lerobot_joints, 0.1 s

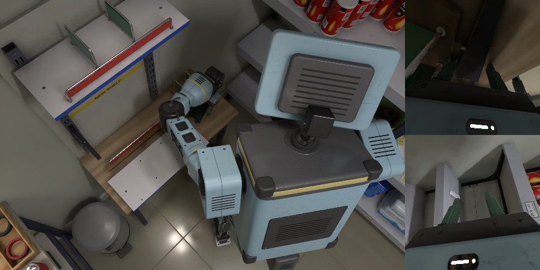R joints 25 21 -47 111 -64 -59 -12, 498 -143 124, 99 -13 -7, 7 -1 100, 55. L joints 86 21 -89 69 -108 94 6, 497 188 15, -24 25 -94, -70 -71 -1, 67. Torso joints 446. Base. Camera -185 391 1417, 36 -12 -92, -17 -98 6
{"right_j1.pos": 25.3, "right_j2.pos": 20.8, "right_j3.pos": -47.0, "right_j4.pos": 111.4, "right_j5.pos": -63.6, "right_j6.pos": -59.1, "right_j7.pos": -11.7, "right_grip.pos": 50, "left_j1.pos": 86.0, "left_j2.pos": 21.3, "left_j3.pos": -88.7, "left_j4.pos": 69.4, "left_j5.pos": -108.4, "left_j6.pos": 94.5, "left_j7.pos": 5.7, "left_grip.pos": 61, "t1.pos": 446.5, "forward.pos": 0.0, "left.pos": 0.0, "turn_left.pos": 0.0}

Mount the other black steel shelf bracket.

{"right_j1.pos": 25.3, "right_j2.pos": 20.8, "right_j3.pos": -47.0, "right_j4.pos": 111.4, "right_j5.pos": -63.6, "right_j6.pos": -59.1, "right_j7.pos": -11.7, "right_grip.pos": 50, "left_j1.pos": 86.0, "left_j2.pos": 21.3, "left_j3.pos": -88.7, "left_j4.pos": 69.4, "left_j5.pos": -108.4, "left_j6.pos": 94.5, "left_j7.pos": 5.7, "left_grip.pos": 25, "t1.pos": 446.5, "forward.pos": 0.0, "left.pos": 0.1, "turn_left.pos": 0.0}
